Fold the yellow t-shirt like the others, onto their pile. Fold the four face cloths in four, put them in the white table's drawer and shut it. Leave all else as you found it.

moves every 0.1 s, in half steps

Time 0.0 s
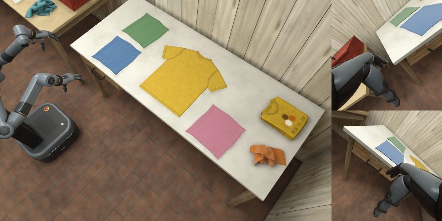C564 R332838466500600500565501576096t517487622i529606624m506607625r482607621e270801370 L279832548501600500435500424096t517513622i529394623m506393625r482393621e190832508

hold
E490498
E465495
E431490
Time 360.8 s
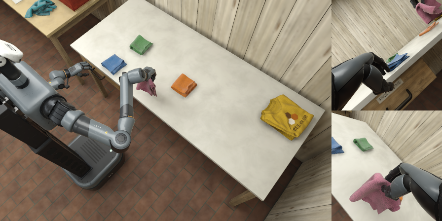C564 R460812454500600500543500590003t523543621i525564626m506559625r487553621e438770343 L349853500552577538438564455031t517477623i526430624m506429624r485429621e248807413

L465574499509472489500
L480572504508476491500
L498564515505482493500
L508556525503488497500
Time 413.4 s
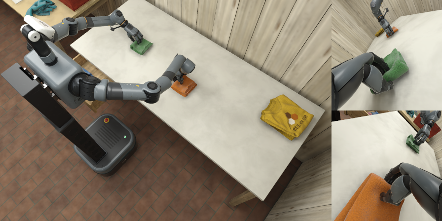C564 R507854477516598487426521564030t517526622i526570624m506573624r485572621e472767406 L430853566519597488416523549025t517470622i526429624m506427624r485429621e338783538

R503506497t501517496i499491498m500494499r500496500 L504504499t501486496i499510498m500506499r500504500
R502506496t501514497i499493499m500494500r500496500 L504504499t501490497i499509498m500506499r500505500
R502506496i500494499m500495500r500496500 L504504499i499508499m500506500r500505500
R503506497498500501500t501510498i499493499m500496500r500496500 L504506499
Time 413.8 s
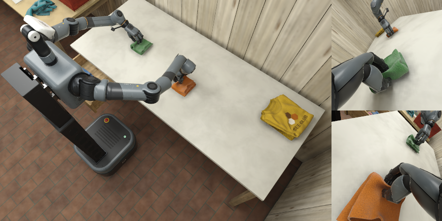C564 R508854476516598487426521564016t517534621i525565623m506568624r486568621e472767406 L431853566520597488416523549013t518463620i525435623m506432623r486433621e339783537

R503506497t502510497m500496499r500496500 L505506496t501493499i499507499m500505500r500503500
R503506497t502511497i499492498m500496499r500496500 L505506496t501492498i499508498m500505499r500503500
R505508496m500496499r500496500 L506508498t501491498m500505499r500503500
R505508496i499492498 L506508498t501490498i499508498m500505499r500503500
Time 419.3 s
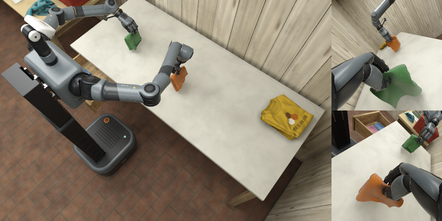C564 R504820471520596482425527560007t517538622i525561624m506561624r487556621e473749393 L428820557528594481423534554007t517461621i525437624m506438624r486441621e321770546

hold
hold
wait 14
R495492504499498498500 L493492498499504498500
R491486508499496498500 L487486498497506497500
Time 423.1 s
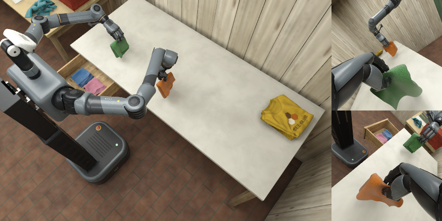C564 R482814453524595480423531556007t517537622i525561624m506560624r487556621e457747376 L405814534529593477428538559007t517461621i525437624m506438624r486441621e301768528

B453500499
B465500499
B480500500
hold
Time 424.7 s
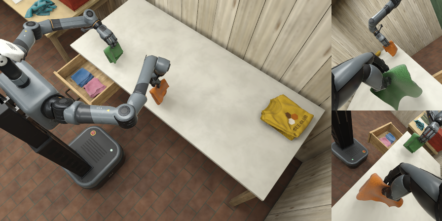C564 R474815444524595480423531556007t517537622i525561624m506560624r487556621e447748365 L397815525529593476428538559007t517461621i525437624m506438624r486441621e291768516

hold
hold
hold
hold
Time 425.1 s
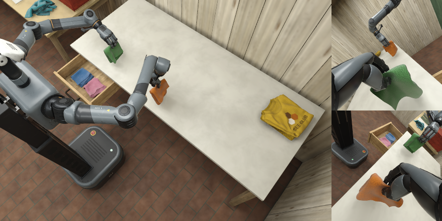C564 R474815444524595480423531556007t517537622i525561624m506560624r487556621e447748365 L397815525529593476428538559007t517461621i525437624m506438624r486441621e291768516

L485498492499500498500
L471498485
L459498483497502497500
L453498480496504495500
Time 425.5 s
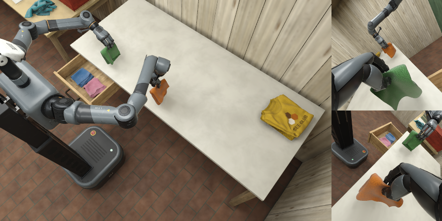C564 R474815444523595480423531556007t517537622i525561624m506560624r487556621e447748365 L391815522530592475429539559007t517461621i525437624m506438624r486441621e284768516

L449498478496502495500
L445500476496502495500
L438500475496504495500
L434500473495504497500
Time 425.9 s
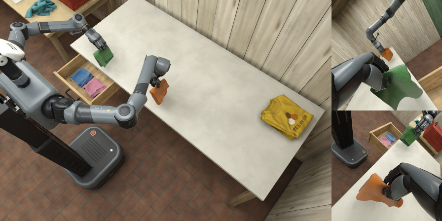C564 R474815444523595480423531556007t517537622i525561624m506560624r487556621e447748365 L378815517533590472432543559007t517461621i525437625m506438624r486441621e272767514

L430500471495502497500
L427502471495500494500
L422504472495500494500
L422504472495500494500
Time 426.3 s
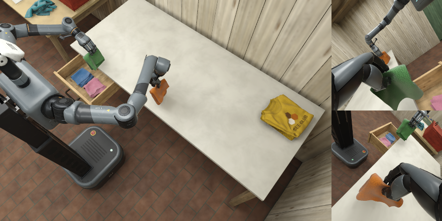C564 R474815444523595480423531556007t517537622i525561624m506560624r487556621e447748365 L362815511536588469433548557007t517461621i525437625m506438624r486441621e257763508

L425506475493502495500
L431508478495502497500
L436514482496500495500
L441520485496500495500
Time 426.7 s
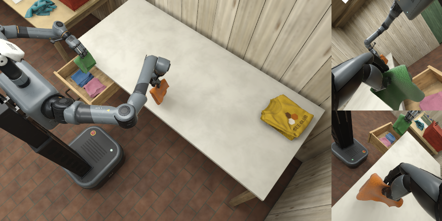C564 R474815444523595480423531556007t517537622i525561624m506560624r487556621e447748365 L348817506540585466435552556007t517461621i525437625m506438624r486441621e246756502

L447530488495502494500
L454540490495502494500
L459546493
L464546495496500498500
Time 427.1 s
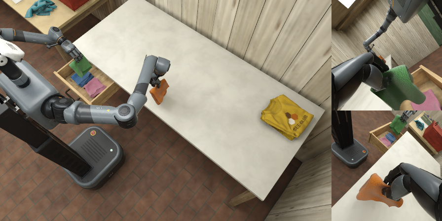C564 R474815444524595480423531556007t517537622i525561624m506560624r487556621e447748365 L338826504542583464437556555007t518461621i525437625m506438624r486441621e242756499

L470544497496500498500
L477538498497500497500
L487522498
L496508498
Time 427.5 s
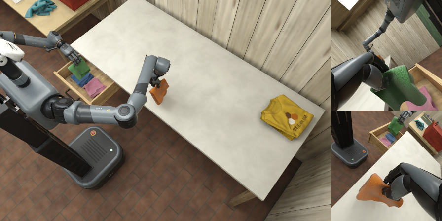C564 R474815444524595480423531556007t517537622i525561624m506560624r487556621e447748365 L334832504544582462438558554007t518461621i525437625m506438624r486441621e241759498

hold
hold
hold
hold
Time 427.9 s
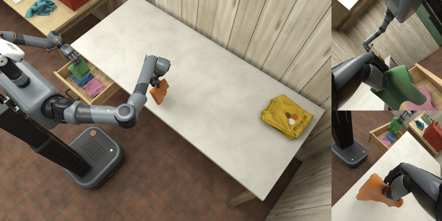C564 R474815444524595480423531556007t517537622i525561624m506560624r487556621e447748365 L334832504543582462438557554007t518461621i525437625m506438624r486441621e241759498

hold
hold
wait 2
L500514500
L500528500
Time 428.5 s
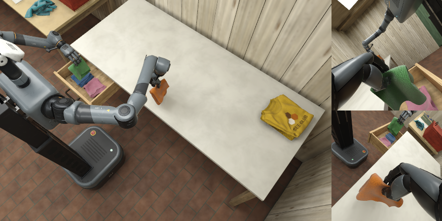C564 R474815444524595480423531556007t517537622i525561624m506560624r487556621e447748365 L334833504543582462438557554007t518461621i525437625m506438624r486441621e241760498

L500540500
L500542500499500498500
L499548498
L497552500
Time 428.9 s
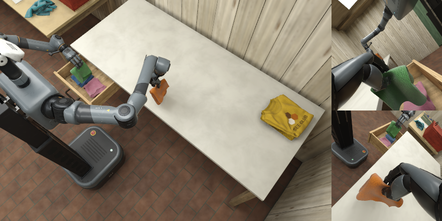C564 R474815444524595480423531556007t517537622i525561624m506560624r487556621e447748365 L334841504544581462439558553007t518461621i525437625m506438624r486441621e243768498

L497550500
L494550502
L486548512503500503500
L477542520505500506500
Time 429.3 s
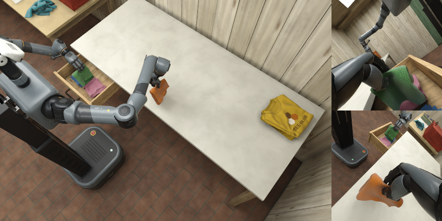C564 R474815444524595480423531556007t517537622i525561624m506560624r487556621e447748365 L333854505543582462438557554007t518461621i525437625m506438624r486441621e246775497

L476534521508498509500
L477528520511498512500
L479522518512500514500
L482518516511500512500
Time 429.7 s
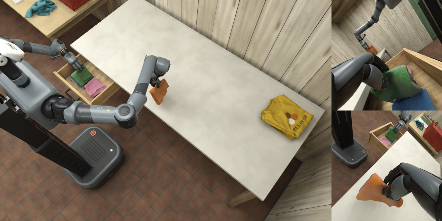C564 R474815444524595480423531556007t517537622i525561624m506560624r487556621e447748365 L328860509537587468434549557007t517461621i525437625m506438624r486441621e246775498

L488510508
hold
L500500500m500505498
hold
hold
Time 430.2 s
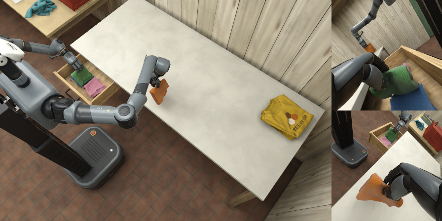C564 R474815444524595480423531556007t517537622i525561624m506560624r487556621e447748365 L326862511534589470432545558007t517461621i525437625m506438624r486441621e246775498

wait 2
L495506504504502505500
L490512506508502509500t501488496
L486516512512500514500
L485520513513500515500i499511496
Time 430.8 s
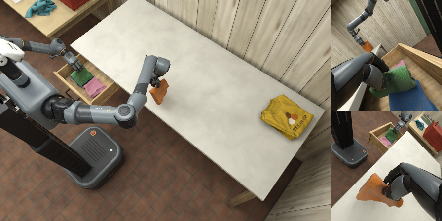C564 R474815444524595480423531556007t517537622i525561624m506560624r487556621e447748365 L325864512530592474431540560007t517461621i525437625m506438624r486441621e247774499

L483522514514500517500r500502500
L482526513516500518500
L482528513517500520500
L483528514518500521500
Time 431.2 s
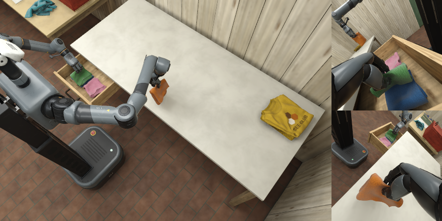C564 R474815444524595480423531556007t517537622i525561624m506560624r487556621e447748365 L320870515516598486426521564007t517462622i525438624m506438624r486442622e247772500

L485526513518500521500m500505498
L486526512517500520500i499510497
L489524509516502518500
L491522508514502517500
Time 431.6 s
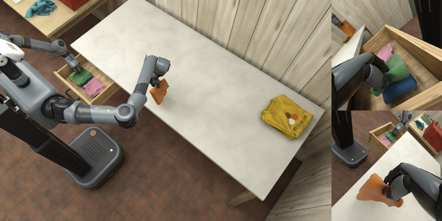C564 R474815444524595480423531556007t517537622i525561624m506560624r487556621e447748365 L317876519501600499425502566007t517463622i525439624m506439624r486442622e249770501

L494518505512500514500m500505499
L494514502509500511500
L497506500505500506500t502485495i499510497
L498502501
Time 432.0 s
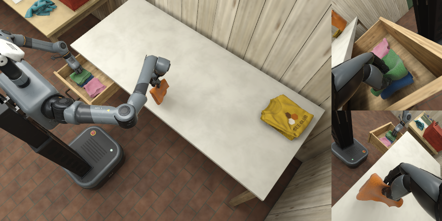C564 R474815444524595480423531556007t517537622i525561624m506560624r487556621e447748365 L316879520493600506425491566007t517463622i525440624m506440624r487443622e250769502

Lm500505498r500502499
Li499510497
hold
Lt501491496i500505498m500501499r500498500
Lt500504500i500496500m500495500r499491500
Lt500512501i501490501m500490501r499488500
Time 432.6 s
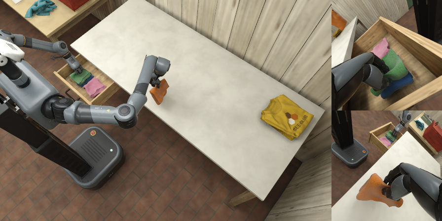C564 R474815444524595480423531556007t517537622i525561624m506560624r487556621e447748365 L316879520493600506425491566009t517465622i525439624m506438624r486441621e250770503

Lt500514501i501490501m500490501r499488500
Lt500513501i501492501
Lt500505500i500497500m500498500
hold
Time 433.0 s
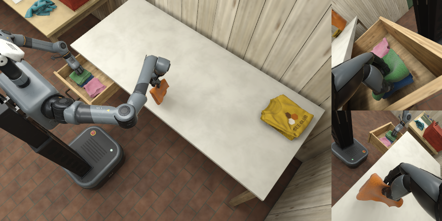C564 R474815444524595480423531556007t517537622i525561624m506560624r487556621e447748365 L315879520493600506425491566033t517479624i526429625m506429625r485429621e250770503

Lm500499500r500499500
L500496500t500502500i500498500m500497500r500497500
L500494500
L500490500t500505500i501495500m500495500r500495500
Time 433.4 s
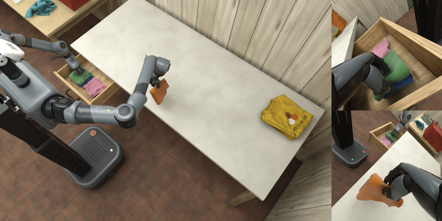C564 R474815444524595480423531556007t517537622i525561624m506560624r487556621e447748365 L315878520493600506425491566036t517480623i526427625m506426625r485426621e250769503

L498486501t500502500i500498500m500498500r500498500
L498480501t500505500i500495500m500496500r500496500
L498472501
L498462501t500503500
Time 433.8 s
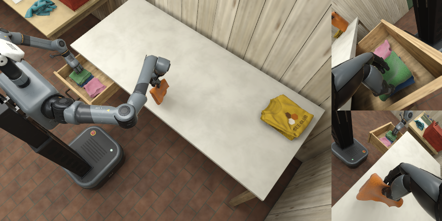C564 R474815444524595480423531556007t517537622i525561624m506560624r487556621e447748365 L315873520493600506425491566046t517484623i526422625m506422625r485422621e249766503

L499452498t500499500i500501500m500501500r500501500
L499440498497500497500r500501500
L495434497493500492500t500497500i500503500m500503500r500503500
L486432493489496488500t500495500i500503500
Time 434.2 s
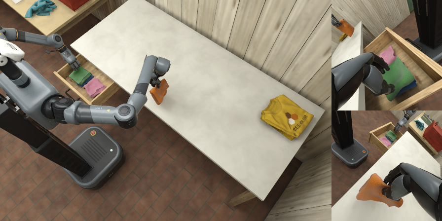C564 R474815444523595480423531556007t517537622i525561624m506560624r487556621e447748365 L314860519497600503425496566042t517483623i526424625m506424625r485424621e245757501

L481432490486490483500t500498500i500503500m500502500r500502500
L471440485484486482500t500497500i500503500r500502500
L468454485484484482500t500492499i499506499m500504499
L479474492489488488500t500499500i500502500m500501500
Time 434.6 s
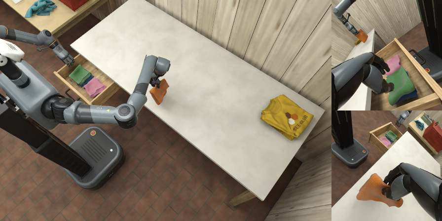C564 R474815444524595480423531556007t517537622i525561624m506560624r487556621e447748365 L309849516509599492419512557032t517477623i526429625m506427624r485426621e240745496

Li500499500m500501500
hold
hold
hold
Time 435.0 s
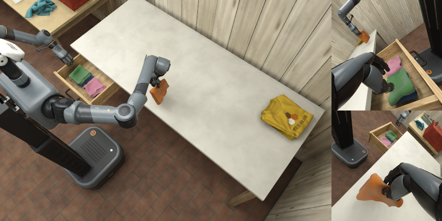C564 R474815444524595480423531556007t517537622i525561624m506560624r487556621e447748365 L309848516510599492418513556035t517479623i526427625m506427625r485426621e239744496

R484498503 L495498491499496496500
R467498508 L488496484498492494500r500501500
R458498510499498498500 L484496479496490493500
R454498511 L484496479496488493500i500501500
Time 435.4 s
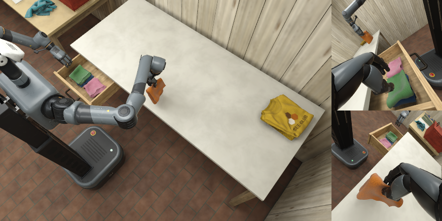C564 R468815446524595479423532555007t517537622i525561624m506560624r487556621e447747364 L307847513516598490416518551035t517479623i526427625m506427625r485427621e238741494

R451498514 L484494479496488490500
R448498514 L485494476496486490500
R444498515497500500500 L483496475496486490500m500501500
R437498516497498500500 L482498473495484488500i500501500r500501500
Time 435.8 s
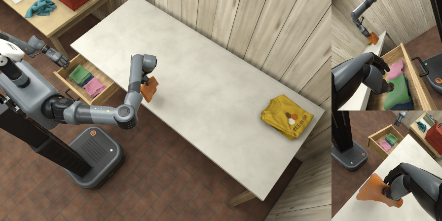C564 R456815449525594478423533555007t517537622i525561624m506560624r487556621e447747363 L304846508524597489413526541035t517479623i526428625m506427625r485427621e238735492

R434498518 L481498472495482488500t500499500
R431500518e501494510 L482498470495482488500t499500500
R428500518497498500500 L482498470494482487500t500499500
R425500518 L484500469495482486500
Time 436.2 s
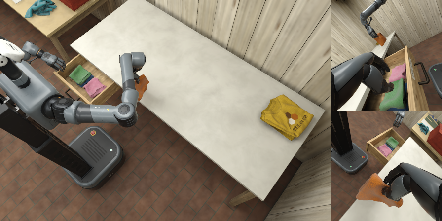C564 R443815452526594478423534554007t517537622i525561624m506560624r487556621e447746366 L301846502533594489411535529034t517479623i526429625m506428625r485428621e239730491

R422500517499498498500 L485502471498484489500
R419500517497498497500 L484504469499484490500
R417500517496498498500 L485504468499484490500m500501500
R415502516496500498500 L485504468499484490500
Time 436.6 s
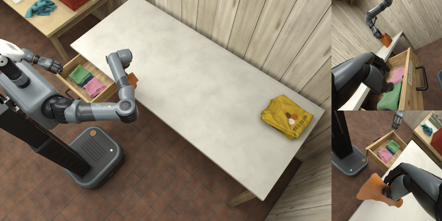C564 R424815457528593476423537552007t517537622i525561624m506560624r487556621e448748371 L297846495543590493411544516033t517478623i526429625m506428625r485428621e238729490

R415504516495500497500 L486506469499484490500
R415506516496498495500 L488508468498484489500i500501500r500501500
R417504517497498497500 L488508468498484489500t500499500
R415504518496498498500e495504555 L491508468499484490500
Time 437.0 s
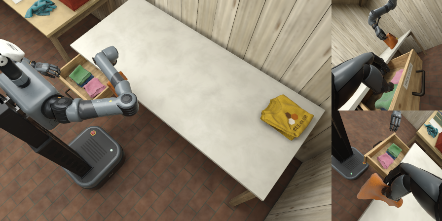C564 R405816460531591473423540550007t517537623i525561624m506560624r487556621e447751381 L295848489551586498414551505032t517478623i526429625m506429625r485429621e237732490

R419506520496498498500 L492510470499484490500
R423506522497498497500r500499500 L493510471499484490500
R429508525497498497500 L495510473499484490500
R430510526496498498500 L496510471499484490500
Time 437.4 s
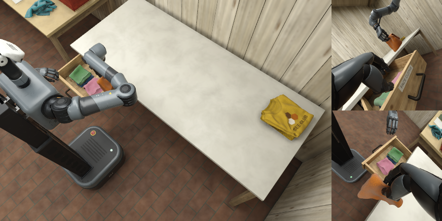C564 R389817465533590471424544548007t517537623i525561624m506560624r487555621e444753395 L294850483557582505418557494032t517478623i526430625m506429625r485429621e235737489

R434512528496498498500 L498510473501484492500
R437516528496498495500 L500510473502482493500
R441522527496498495500 L503512473502482493500
R444524527495498497500t501516494 L505512475502484493500
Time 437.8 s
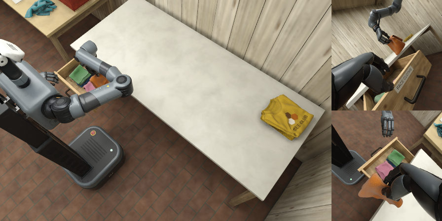C564 R376821471536588468424548545007t518537623i525561624m506560624r487555621e438756409 L294852477561578513423562484032t517478623i526430625m506429625r485429621e232744488

R449524526496498498500 L502512477500486494500
R451526527497498497500 L503512479500486494500
R457524524497498497500 L504512480502486496500
R462524523 L504512480502488496500
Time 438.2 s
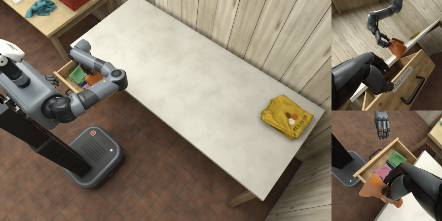C564 R367826477539586466425551543007t517537623i525561624m506560623r487555621e430759420 L295855473562576520428565477032t517478623i526430625m506429625r485429621e230750486

R466522522499500498500i499489497 L504510483502490496500
R470518518497500497500 L504508486500492497500
R482510510499498498500 L503506492500494497500
Rm500495499
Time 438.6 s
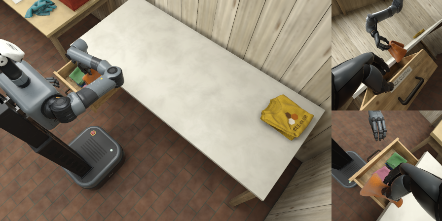C564 R361830480540585465426552542007t517537623i525560625m506560623r487555621e424761426 L296856471563574524431567473032t517478623i526430625m506429625r485429621e228755484

hold
Ri499489496
Rt502517493r500499500
hold
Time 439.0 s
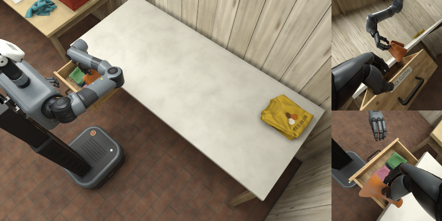C564 R362830480540585466425552542007t517536623i525560624m506559624r487555621e424762426 L296856471563574524431567473032t517478623i526430625m506429625r485429621e228756484

hold
hold
hold
hold
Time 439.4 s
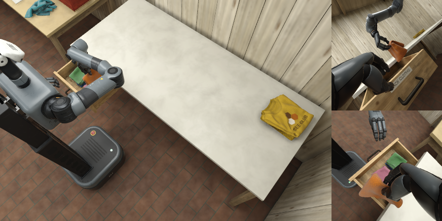C564 R362830480540585466425552542007t518536623i525560624m506559624r487554621e424762426 L296856471563574524431567473032t517478623i526430625m506429625r485429621e228756484

hold
hold
hold
hold
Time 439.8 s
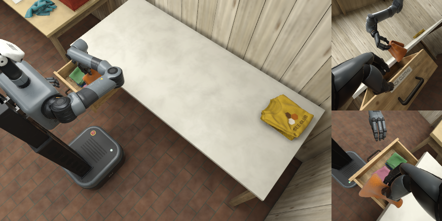C564 R362830480540585466425552542007t518536623i525560624m506559624r487554621e424762426 L296856471563574524431567473032t517478623i526430625m506429625r485429621e228755484

hold
hold
hold
hold
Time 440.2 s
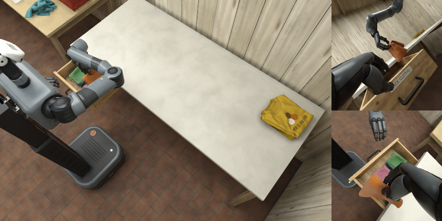C564 R362830480540585466425552542007t518536623i525560624m506559624r487554621e424762426 L296856471563574524431567473032t517478623i526430625m506429625r485429621e228755484

hold
hold
hold
hold
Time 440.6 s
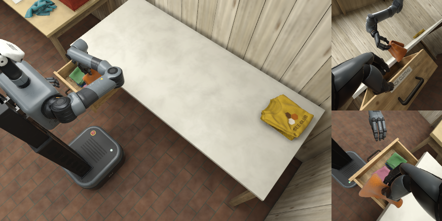C564 R362830480540585466425552542007t518536623i525560624m506559624r487554621e424762426 L296856471563574524431567473032t517478623i526430625m506429625r485429621e228755484

R497510503497500497500
R497522505
R495530507496500495500
R495532507496500495500
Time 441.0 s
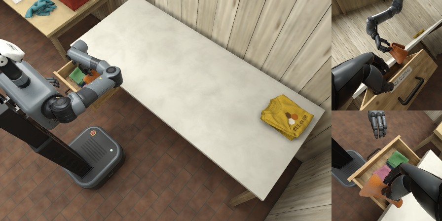C564 R361834481542583464427555540007t517536623i525560624m506559624r487554621e422763428 L296856471563574524431567473032t517478623i526430625m506429625r485429621e228755484

R495536504496500495500e479506516
R498540504496500495500
R501546502495500494500
R502548499495500494500
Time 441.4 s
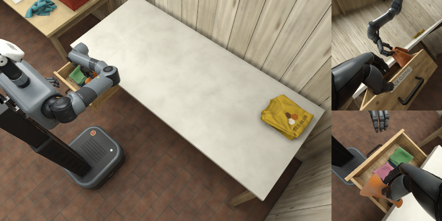C564 R361843481545580460429559538007t517536623i525560624m506559624r487554621e417766431 L296856471563574524431567473032t517478623i526430625m506429625r485429621e228755484

R505548496495500494500
R503548497496500495500
R497542505
R485538513501500502500
